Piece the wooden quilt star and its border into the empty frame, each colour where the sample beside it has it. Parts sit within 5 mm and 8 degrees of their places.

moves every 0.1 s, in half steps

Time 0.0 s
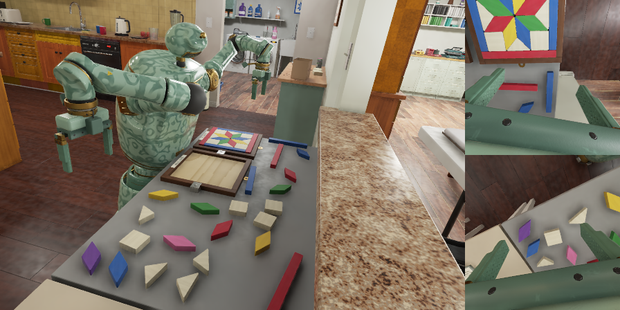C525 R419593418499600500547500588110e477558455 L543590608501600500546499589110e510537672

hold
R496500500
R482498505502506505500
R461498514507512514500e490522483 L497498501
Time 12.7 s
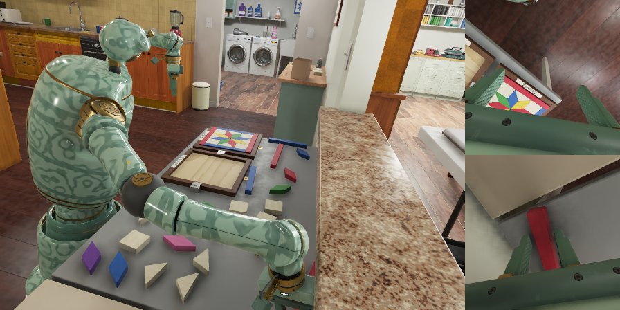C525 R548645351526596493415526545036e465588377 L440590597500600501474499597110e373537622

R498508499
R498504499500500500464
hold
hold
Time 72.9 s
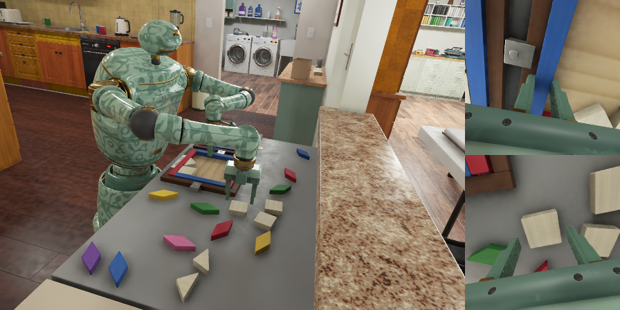C525 R521639454500600499599499485070e448575445 L492644546501600500474501404023e527592609

hold
hold
hold
R499510502 L499500502500500500510
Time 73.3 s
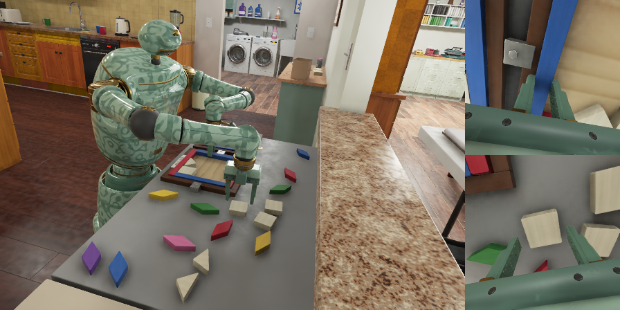C525 R521639454501600499599499485070e448575445 L492644546501600500474501404023e527592609

R499522502 L499500502500500500506
R498526499
R498524499 L499498502
R500518500 L500490500
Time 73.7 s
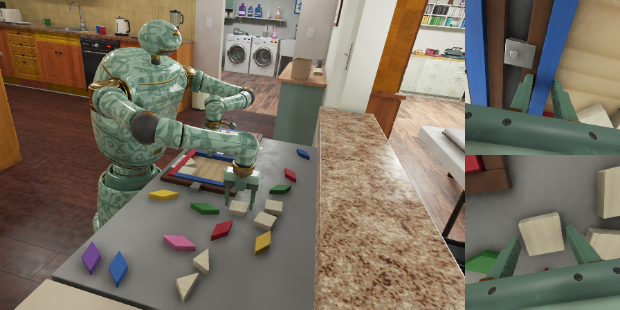C525 R520645454500600499599500485070e449578445 L492644547501600501474501404029e527592609

R500506500500502500460 L500478500
R499500502501502498460 L500454504
R499500502501500498460 L501438512e507454505
R498500499500500500490 L505446518e505464518
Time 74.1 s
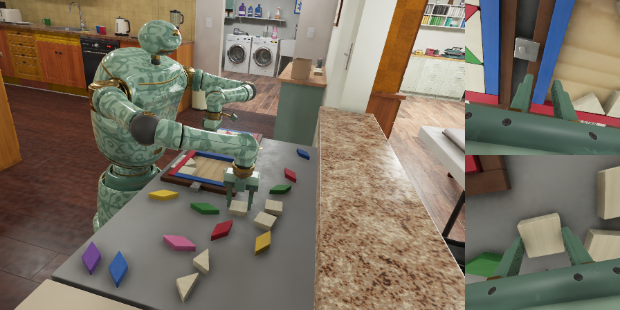C525 R521645454501600500599499484057e449579445 L493633548501600500474500404029e528585610

R498500499500500500490 L508466526
R499500502500500500490 L509484524
R499498502 L507494518499500502500
R500490500 L504498511
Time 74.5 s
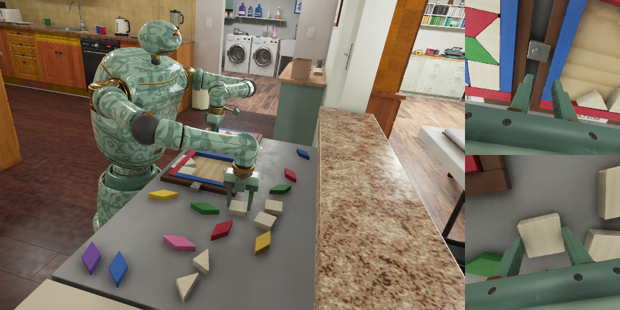C525 R521645454501600500599499484057e449578445 L495630553500600500474500404029e529582616

R500476500
R499452502
R497436507
R491444520
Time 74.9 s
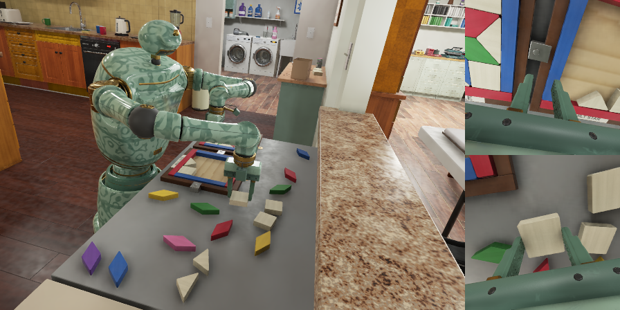C525 R520635455501600499599499484057e448573445 L495630553500600500474500404029e528582616

R483462538500502500500
R472480564500506500500
R463492589502508501500
R456498605501508503500
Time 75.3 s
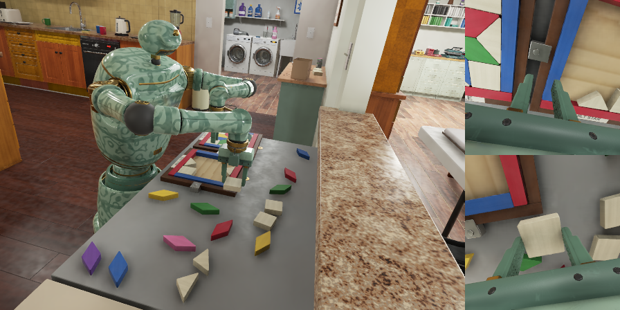C525 R514631471501600500598499480057e446570443 L495630553500600500474500404029e528582616

R454502609499508502500
R456510605500506500500
R459518593502504501500
R470524568
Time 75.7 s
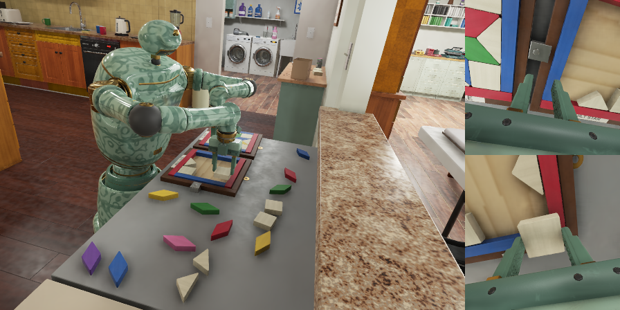C525 R505633490501600499597499476057e448572445 L495630553500600500474500404029e528582616

R483526545502502501500
R492518523
R496510509500500500500
R497504501
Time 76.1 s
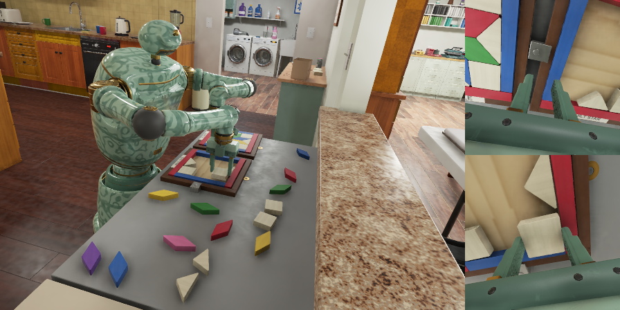C525 R503638497501600500597500475057e450575446 L495630553500600500474500404029e528582616

hold
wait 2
R500500500
R503502499
R503506499
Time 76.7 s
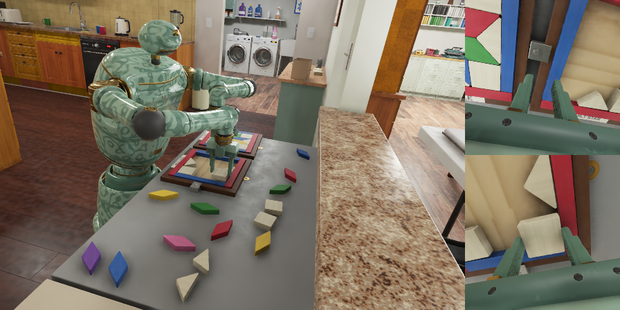C525 R503638496501600500597499475057e450575446 L495630553500600500474500404029e528582616

R500508500
R500508500
R500510500
R501510498
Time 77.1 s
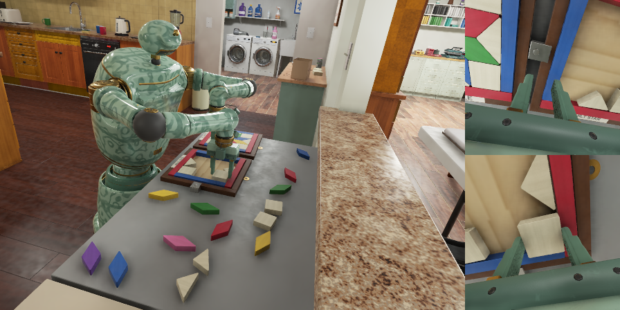C525 R504641496501600500597499475057e450577446 L495630553500600500474500404029e528582616

R503510497
R503508499
R501504498
hold
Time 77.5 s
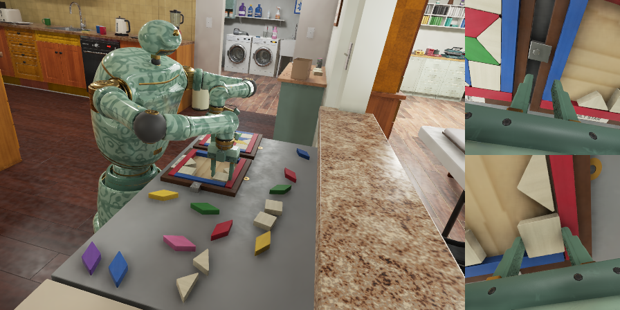C525 R504642496501600500597500475057e450578447 L495630553500600500474500404029e528582616

hold
R500500500500500500510
R500500500498500499506
hold
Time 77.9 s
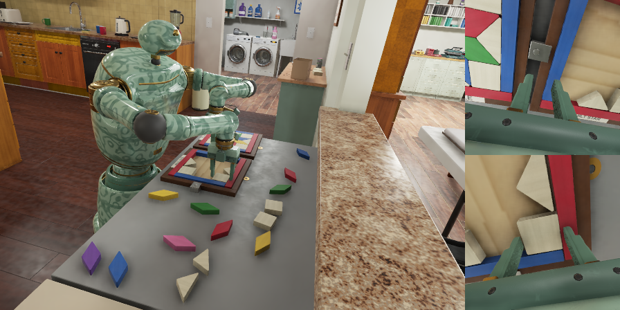C525 R504642496501600500597499475062e450578447 L495630553500600500474500404029e528582616

R498500499500500500500
R498498499
R497490501
R499476502
